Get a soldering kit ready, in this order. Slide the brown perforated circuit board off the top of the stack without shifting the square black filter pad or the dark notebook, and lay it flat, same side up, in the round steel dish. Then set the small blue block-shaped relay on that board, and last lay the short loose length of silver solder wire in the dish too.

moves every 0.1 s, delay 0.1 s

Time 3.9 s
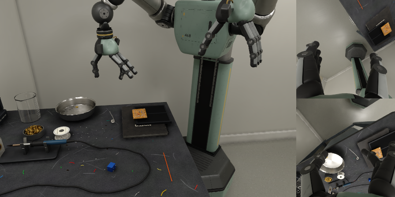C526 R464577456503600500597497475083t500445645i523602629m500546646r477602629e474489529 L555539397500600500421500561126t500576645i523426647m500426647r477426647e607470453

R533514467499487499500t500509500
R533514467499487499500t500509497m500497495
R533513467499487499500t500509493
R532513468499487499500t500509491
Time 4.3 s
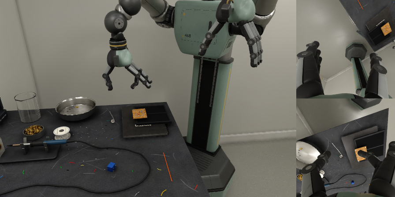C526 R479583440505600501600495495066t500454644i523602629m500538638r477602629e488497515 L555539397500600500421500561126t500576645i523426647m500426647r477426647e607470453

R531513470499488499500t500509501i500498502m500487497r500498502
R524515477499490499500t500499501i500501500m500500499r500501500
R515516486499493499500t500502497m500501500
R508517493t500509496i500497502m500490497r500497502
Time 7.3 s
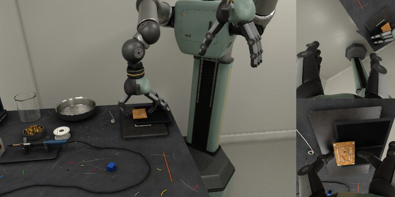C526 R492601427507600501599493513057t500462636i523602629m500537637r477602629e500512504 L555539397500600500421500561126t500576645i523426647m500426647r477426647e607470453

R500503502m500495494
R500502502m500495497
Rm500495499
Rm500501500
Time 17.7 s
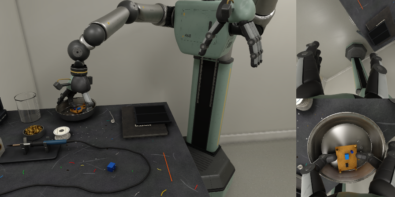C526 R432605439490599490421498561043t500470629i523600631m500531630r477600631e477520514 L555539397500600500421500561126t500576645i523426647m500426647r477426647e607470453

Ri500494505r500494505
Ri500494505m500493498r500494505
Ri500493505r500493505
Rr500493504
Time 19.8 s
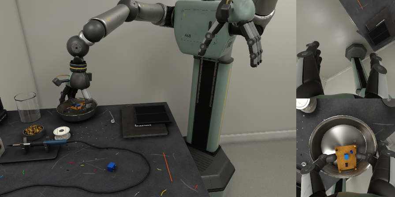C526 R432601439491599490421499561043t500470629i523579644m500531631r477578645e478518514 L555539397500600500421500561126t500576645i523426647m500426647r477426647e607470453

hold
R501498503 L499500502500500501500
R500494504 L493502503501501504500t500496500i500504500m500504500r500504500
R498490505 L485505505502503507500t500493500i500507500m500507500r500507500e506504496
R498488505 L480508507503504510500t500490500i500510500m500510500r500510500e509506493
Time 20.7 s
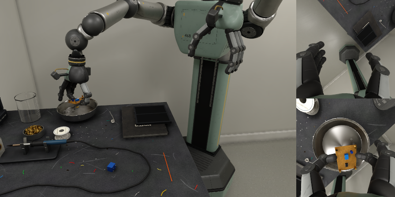C526 R432594440490599489421499561043t500470629i523579644m500531631r477578645e475512517 L542544400480598506428481566103t500562645i523441647m500441647r477441647e616476446

R507482504497501500500 L477508507504504512500t500494500i500511500m500511500r500511500e508521484
R507485502497505498500 L476508507503504512500t500494500i500511500m500511500r500511500
R508491500497509495500 L477508507503504512500t500492499i500511500m500511500r500511500
R509494498497512493500 L477509506504504512500t500491499i500511500m500511500r500511500
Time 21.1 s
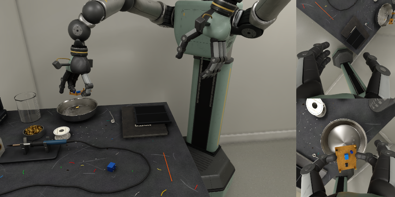C526 R434587440491598485424503565043t500470629i523579644m500531631r477578645e472507521 L531547403464592513437465569084t500556646i523454647m500454647r477454647e620484440

R509496498498514493500 L477509506504504512500t500490500i500512500m500512500r500512500
R509497498498514493500 L477508506503503512500t500490500i500512500m500512500r500512500
R510497498497513493500 L477508507503503512500t500490500i500512500m500512500r500512500
R510498498497513493500 L477508507503504512500t500490500i500506500m500506500r500506500
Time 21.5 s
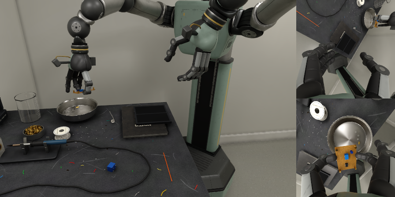C526 R438585438498598482439513578043t500470629i523579644m500531631r477578645e472509521 L520552405449584521448451570060t500546645i523468647m500468647r477468647e622493435

R510499498497513493500 L477509507504504512500t500490500i500506500m500506500r500506500
R511499497497513493500 L477509507504504512500t500489500i500504500m500504500r500504500
R511498497498513493500 L477509506503504512500t500489500
R510497498498514493500 L477508506503504512500t500496499i500503499m500503499r500503499
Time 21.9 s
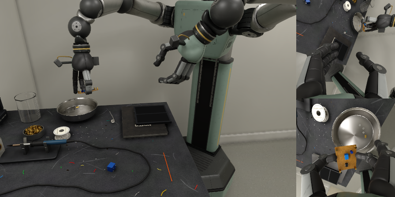C526 R443585436504597478458522588043t500470629i523579644m500531631r477578645e470510522 L510556407437572529462439570042t500534645i523475647m500475647r477475647e622503431

R511497498497513493500 L477509507504504512500t500483495i500510497m500510497r500510497
R511498498497513492500 L476510508504504512500t500497500i500501500m500501500r500501500
R510498498497513492500 L477510509503503512500t500498500i500500501m500500501r500500501
R510498497497513493500 L480509508503503510500t500502501i500495501m500495501r500495501
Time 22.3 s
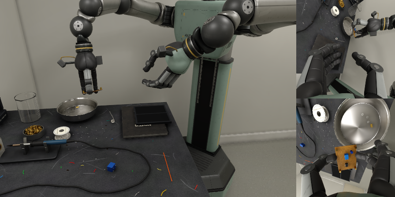C526 R447584434510596473480529594043t500470629i523579644m500531631r477578645e466512525 L499560410427558536478430568027t500525644i523480646m500480646r477480646e619514428

R511498498497514493500 L483508507502502508500
R511498498497514493500 L485507507501501504500t500500501i500498500m500498500r500498500
R510497498498513493500 L488505507
R511497497498513493500 L488505507
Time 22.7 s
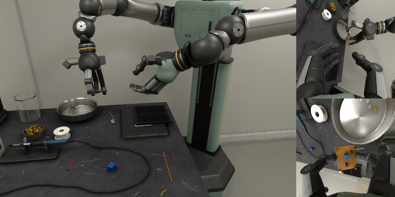C526 R452583431513593466503534594043t500470629i523579644m500531631r477578645e462514529 L491564412424551540486427567032t500526645i523476646m500476646r477476646e615519427

R511498497497513493500 L489506506
R510498497497513493500 L489507506
R510498497497513493500 L489506507
R511498497497513493500 L489505507
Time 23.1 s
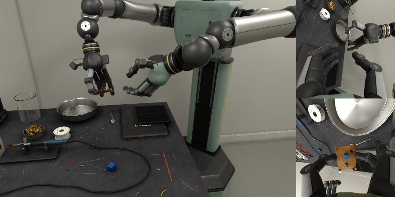C526 R456583429516590460526536590043t500470629i523579644m500531631r477578645e458518532 L486567415424551540486427567032t500526645i523476647m500476647r477476647e610521428

R511497497497513493500 L490506507
R511498497497513493500 L491506507
R510498497497513493500 L492505506
R510498497498512493500 L494503505
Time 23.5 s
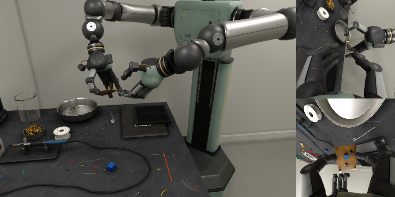C526 R461582427516586452547536581043t500470629i523579644m500531631r477578645e455522536 L481570417424551540486427567032t500526645i523476647m500476647r477476647e607522428

R509498498498510494500
R506498499499506496500 L501499501500500501500
hold
hold
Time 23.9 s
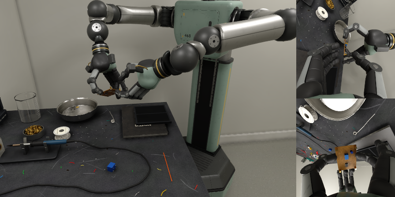C526 R464582426516584449560533573043t500470629i523579644m500531631r477578645e454524537 L480571418423550540487427567032t500526645i523476647m500476647r477476647e606523428

R501499501
hold
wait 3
R500499500 L501498502
hold
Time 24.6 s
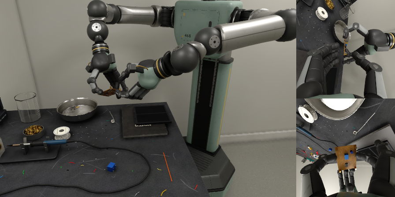C526 R464582425516584449559533573043t500470629i523579644m500531631r477578645e454524537 L480570418423550540487427567032t500526645i523476647m500476647r477476647e606523428

hold
hold
L497502503t500496500i500503500m500503500r500503500
L494506505t500494500i500505500m500505500r500505500
L492508506
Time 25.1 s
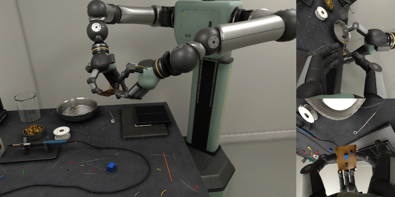C526 R464582425516584449559533573043t500470629i523579644m500531631r477578645e454524536 L479572419423550540487427567028t500524645i523478647m500478647r477478647e605523428

L492507505t500495500i500505500m500505500r500505500
L493506505t500490497i500505499m500505499r500505499
L494504505t500498500i500501500m500501500r500501500
L494503505t500494498i500503499m500503499r500503499
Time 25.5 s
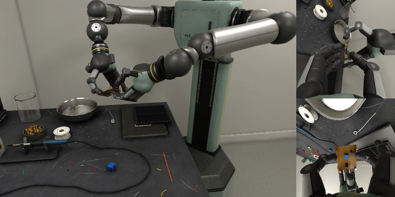C526 R464582425516584449559533573043t500470629i523579644m500531631r477578645e454524536 L475575420423550540487427567016t500516644i523483646m500483646r477483646e602525428

L495503505t500502501i500500501m500500501r500500501
L497502503
L499500502t500503501
hold
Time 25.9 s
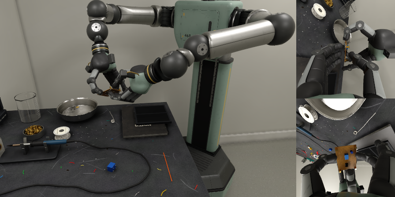C526 R464582425516584449559533573043t500470629i523579644m500531631r477578645e454524536 L474576421423550540487427567017t500518645i523483647m500483647r477483647e600526429

hold
hold
L500499500t500497500i500505499m500505499r500505499
L499500499t500495500i500506499m500506499r500506499
Li500506500m500506500r500506500
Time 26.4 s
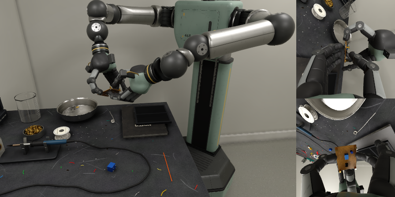C526 R464582425516584449559533573043t500470629i523579644m500531631r477578645e454524536 L473576421423550540487427567013t500516645i523486647m500486647r477486647e600526429

Lt500495500i500505500m500505500r500505500
Lt500495500i500505500m500505500r500505500
Lt500495500i500505500m500505500r500505500
Lt500495500i500505500m500505500r500505500
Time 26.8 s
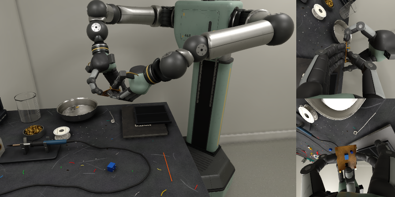C526 R464582425516584449559533573043t500470629i523579644m500531631r477578645e454524536 L473576421423550540487427567002t500511645i523492647m500492647r477492647e600526429

Lt500499500i500502500m500502500r500502500
Lt500496498i500502499m500502499r500502499
Lt500491495i500504497m500504497r500503497
Rt500503499i500499501m500495498 Lt500487494i500506497m500505497r500505497
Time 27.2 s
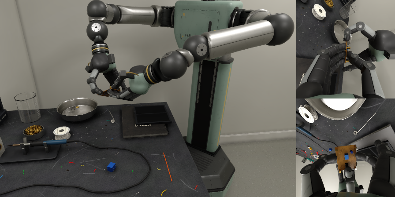C526 R464582425516584449559533573043t500470629i523579644m500531631r477578645e454524536 L473576421423550540487427567000t500510645i523493647m500493647r477493646e600526429

Rt500501500i500499500m500498500 Lt500489494
Rt500499500i500500499m500501500 Lt500489495m500506498r500506498
Ri500501500
Rt500498500i500501500m500501500
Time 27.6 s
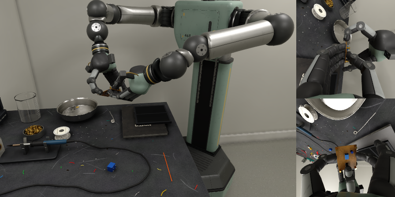C526 R464582425516584449559533573044t500469629i523578644m500532631r477578645e454524536 L473576421423550540487427567000t500508644i523493646m500494646r477494646e600526429

Rm500502501 Li500507497
Rt500496502i500501499m500504504r500502499
Rt500494505i500509496m500504505r500509495
Ri500516491m500502503r500514492
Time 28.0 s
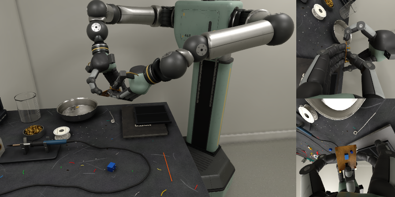C526 R464582425516584449559533573051t500466631i523581643m500535634r477580644e454524536 L473576421423550540487427567000t500509644i523494646m500494646r477494646e600526429

Rr500514492
Rt500499501i500513491r500513491
Ri500510492r500511492
Rr500508493
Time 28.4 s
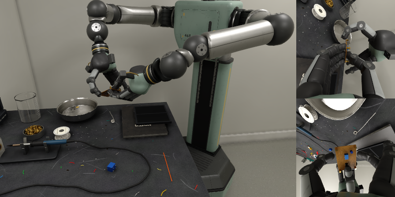C526 R464582425516584449559533573055t500463634i523598633m500536635r477597634e454524536 L473576421423550540487427567000t500509644i523494646m500494646r477494646e600526429

R500496503i500504496r500505496
R500493505499501500500r500503498 L501499501501500499500
R501492506498501500500 L501499501504497497500
R502493506496501500500 L501499502509494495500
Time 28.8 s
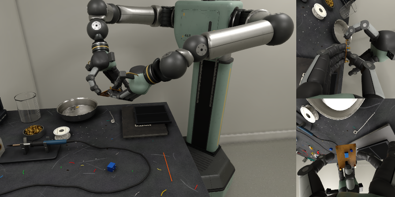C526 R463580427516584448560534572055t500463634i523602629m500536635r477602629e453524539 L473576421424551540484425565000t500509644i523494646m500494646r477494646e600526429

R503494505493501500500i500501500 L501499502516489492500
R504495505491502500500r500502498 L501499501522485488500
R505495505489502500500r500502498 L501499501530480484500
R505495504490502500500 L500499501536477481500
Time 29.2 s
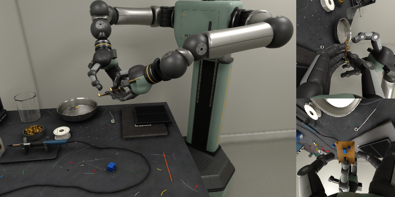C526 R465577428514576437562543566055t500463633i523603629m500536635r477601631e448528547 L473576421423550540459414530000t500509644i523494646m500494646r477494646e600529429

R503496503494501499500 L501499500538475480500
L501499501538475479500
L501499501539475479500
L501499501539475479500
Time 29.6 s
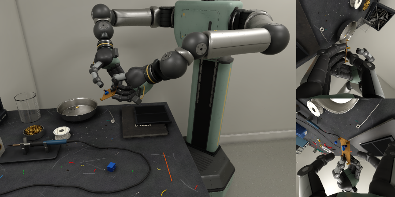C526 R465576428514573433563546563055t500463633i523603629m500536635r477601631e446530551 L473576421423550540436432463000t500509644i523494646m500494646r477494646e598535429

R501500501 L501499501539474479500
L501499501538475480500
L501499501538475479500
L501499501539475479500
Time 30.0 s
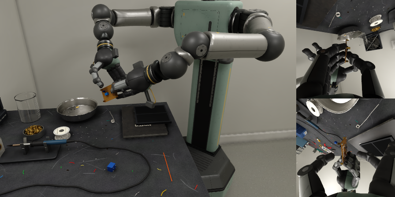C526 R466577428514573433563546563055t500463633i523603629m500536635r477601631e446530551 L473576421423550540449490415000t500509644i523494646m500494646r477494646e596540430

L501499502538475480500
L501499501538475480500
L501498501536477481500
L501499502532479483500
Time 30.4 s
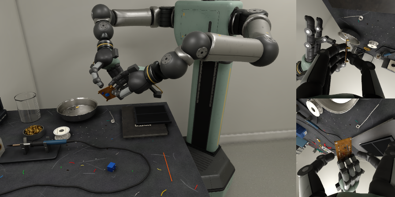C526 R465577428514573433563546563055t500463633i523603629m500536635r477601631e446530551 L473576421423550540488550414000t500509644i523494646m500494646r477494646e593545431

L501499501524484487500
L501499502517489491500
L500498501510494494500
L501499501505497497500
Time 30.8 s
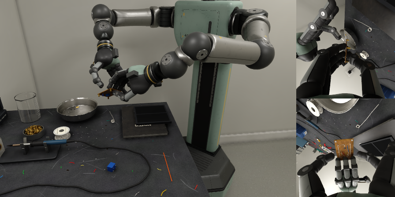C526 R466577428514573433563546563055t500463633i523603629m500536635r477601631e446530551 L473576421424550540512572432000t500509644i523494646m500494646r477494646e591546432

hold
hold
hold
R501502497
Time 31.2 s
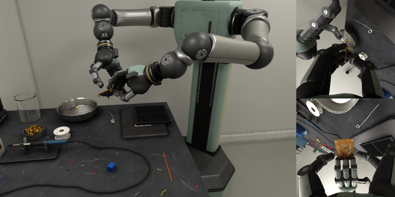C526 R465577428514573433563546563055t500463633i523603629m500536635r477601631e446530551 L473576421423550540513573433000t500509644i523494646m500494646r477494646e592547432

R501506494
R501507494
R501506495
R502505495
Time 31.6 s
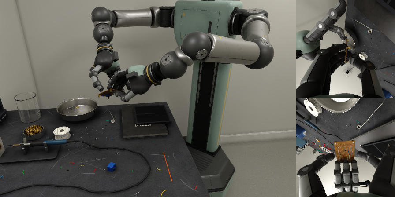C526 R466580426514573433563546563055t500463633i523603629m500536635r477601631e447532548 L473576421423550540513573433000t500509644i523494646m500494646r477494646e592547432

R502504496
R501502498
hold
hold
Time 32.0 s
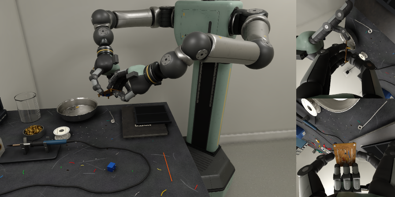C526 R466581424514573433563546563055t500463633i523603629m500536635r477601631e448532547 L473576421423550540513573433000t500509644i523494646m500494646r477494646e592547432

R501499501
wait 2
Rt500503495m500496495r500502498
R500498502t500505495m500495495 Lt500490496m500507497
Rt500504496m500495496
R501498501m500496499
Rt500499503m500498500r500502498
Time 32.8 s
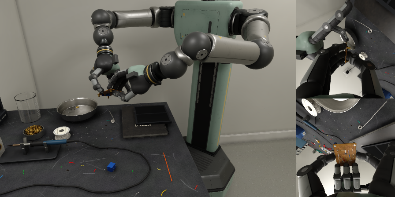C526 R466581424514573433563546563047t500467629i523603629m500532631r477600632e448532547 L473576421423550540513573433000t500509644i523494646m500494646r477494646e592547432

Rt500501503i500497503m500495499r500499500
Rt500502503i500493506m500494499r500496504
Rt500504500i500492506m500493497r500494505
Rt500505496i500493506r500494504
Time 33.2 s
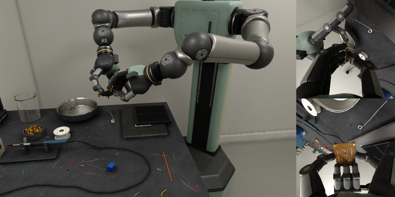C526 R466581424514573433563546563046t500466632i523599633m500530631r477596635e448532547 L473576421423550540513573433000t500509644i523494646m500494646r477494646e592547432

Ri500494505m500494498r500495504
Ri500493504m500497500 Lt500492497i500504499m500505498r500505498
Ri500496502r500497502 Lt500497499i500501499m500502499r500502499
Rt500501499i500500499m500496499r500499500 Lt500501500i500499500m500499500r500499500
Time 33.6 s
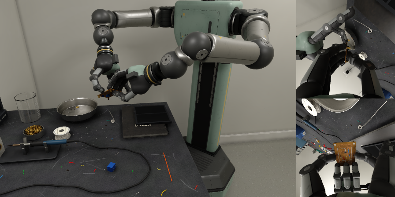C526 R466581424514573433563546563042t500469628i523589640m500529630r477591639e448532547 L473576420423550540513573433000t500509645i523494646m500494646r477494646e592547432

Rt500501500r500501499
Rr500499500 Lt500501500i500499500m500499500r500499500
Rr500497502 Li500499500m500499500r500499500
Lt500503500i500497500m500497500r500497500
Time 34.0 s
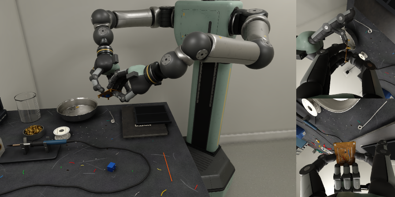C526 R466581424514573433563546563042t500469629i523587641m500528630r477589639e448532547 L473576421423550540513573433001t500511645i523493646m500493646r477492647e592547432

Lt500507500i500492500m500492500r500492500
Lt500512499i500489500m500489500r500489500
Rt500504499i500506496m500494499 Lt500516499i500487500m500487500r500488500
Lt500512499r500491500
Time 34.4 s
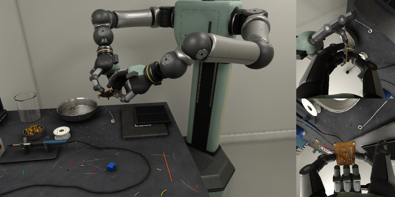C526 R466581424514573433562546563042t500468629i523587641m500528630r477587641e448532547 L473576421423550540513573433016t500518645i523485646m500485646r477484646e592547432

Lt500505500
hold
Lt500498501
L502499501
L506496499
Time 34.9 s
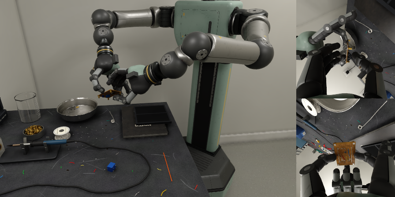C526 R466581424514573433563546563041t500469629i523592638m500528631r477587641e448532547 L473576421423550540513573433031t500526645i523477646m500477646r477477647e592547432

L510493496
L513491495
R500498501500499501500 L514490495
R496496502501495504500 L518487493
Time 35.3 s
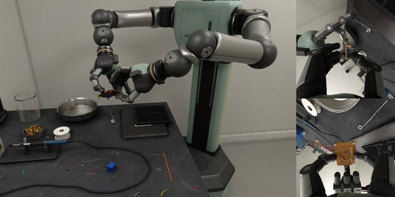C526 R466581424514573433562546563041t500469629i523592638m500528631r477587641e448532547 L477574419423550540513573433030t500525645i523477646m500477646r477477647e595546431

R493495504502490506500 L523484490
R491494504502487508500 L527483487
R490494504503485509500 L529482485e516484494
R491494504503485509500 L528483483e516479495
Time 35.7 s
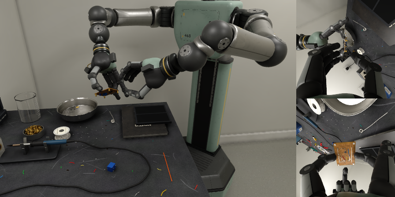C526 R462579425517576438547549573041t500469629i523592638m500528631r477587641e449527545 L487567413423550540513573433030t500525645i523477646m500477646r477477647e603541429

R490496505503486509500 L527484479e511477496
R490497505503486509500 L524487477e504475497
R489497504503486509500 L522488475e501471499
R489498504503486509500 L521490473e494470502
